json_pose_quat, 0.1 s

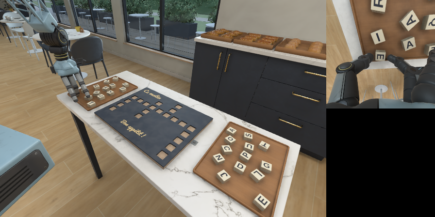R 611 323 41, 1 -1 -100, -46 -89 0, 37, tips 0 -31 176, 30 125 157, 0 29 178, -30 125 157. Camera 58 -404 485, 76 29 -58, 36 -93 1
{"arm": {"position": [0.611, 0.323, 0.041], "rotation": [0.002, 0.972, -0.236, 0.005], "gripper": 0.037, "thumb": [0.000, -0.031, 0.176], "index": [0.030, 0.125, 0.157], "middle": [0.000, 0.029, 0.178], "ring": [-0.030, 0.125, 0.157]}}

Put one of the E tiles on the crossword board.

{"arm": {"position": [0.611, 0.324, 0.035], "rotation": [0.002, 0.971, -0.237, 0.006], "gripper": 0.028, "thumb": [0.000, -0.026, 0.176], "middle": [0.000, 0.024, 0.178], "ring": [-0.030, 0.125, 0.156]}}
